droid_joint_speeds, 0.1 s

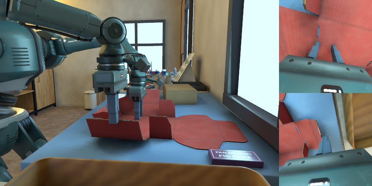R joints 112 39 -121 85 -71 76 40, 525 -246 96, 1 -1 -100, -2 -100 0, 0. L joints 102 15 -121 76 -71 67 -127, 524 76 15, 0 0 -100, -3 -100 0, 39. Torso joints 347. Base. Camera 689 -740 250, -19 97 -17, 98 19 -1

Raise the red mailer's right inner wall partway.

[0.10, -0.44, 0.21, -0.10, 0.18, 0.19, 0.35, 1.00, 0.00, 0.00, 0.00, 0.00, 0.00, 0.00, 0.00, 0.64, 0.000, 0.000, 0.000, 0.00]
